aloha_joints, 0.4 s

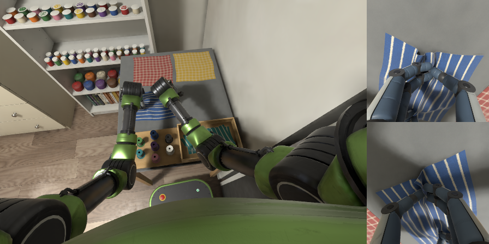R joints -25 21 78 -28 -71 -132, 608 -25 15, -1 0 -100, -94 34 1, 0, tips 0 -13 143, 12 -1 144, -12 1 145. L joints -12 16 84 -13 -63 -158, 624 131 14, -1 -1 -100, 99 14 -1, 0, tips 0 13 141, 12 -1 140, -12 5 143. Torso joints 603. Base. Camera 94 -11 807, 43 -8 -90, -18 -98 0
[-0.204, 0.283, 1.465, -0.234, -1.100, -2.764, 0.00, 0.000, 0.013, 0.141, 0.012, -0.001, 0.140, -0.012, 0.005, 0.143, -0.442, 0.358, 1.362, -0.497, -1.238, -2.303, 0.00, 0.000, -0.013, 0.143, 0.012, -0.001, 0.144, -0.012, 0.001, 0.145, 0.603, 0.000, 0.000, 0.000]

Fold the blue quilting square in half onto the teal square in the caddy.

[-0.209, 0.295, 1.577, -0.232, -1.221, -2.792, 0.00, 0.000, -0.008, 0.130, 0.012, 0.006, 0.137, -0.012, 0.023, 0.132, -0.444, 0.363, 1.482, -0.487, -1.343, -2.361, 0.00, 0.000, 0.011, 0.129, 0.012, -0.019, 0.133, -0.012, -0.020, 0.132, 0.603, 0.000, 0.000, 0.000]
